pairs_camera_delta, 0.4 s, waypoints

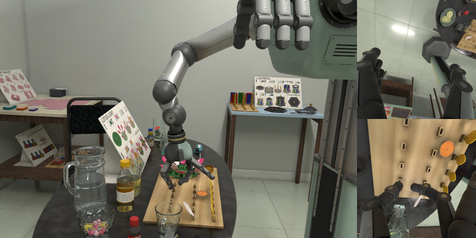R 9 214 1034, 10 97 23, 97 -14 18, 15, tips 0 -36 145, 23 101 130, 0 -3 138, -23 103 129. L 106 -110 412, -3 97 22, -13 -22 97, 126, tips 0 76 145, 23 -74 147, 0 -74 147, -23 -74 147. Base. Camera 530, 3 -97 -22

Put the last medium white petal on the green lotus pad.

R: position x=+14 y=+26 z=-79 rotation rx=-0.2 ry=+15.6 rz=+1.7 grip=-1 thumb thumb_x=+0 thumb_y=+0 thumb_z=+0 index index_x=+0 index_y=+1 index_z=-1 middle middle_x=+0 middle_y=+0 middle_z=+0 ring ring_x=+0 ring_y=+0 ring_z=+0 | L: position x=+0 y=+0 z=+0 rotation rx=+0.0 ry=+0.0 rz=+0.1 | base forward=+0 left=+0 turn_left=+0.0
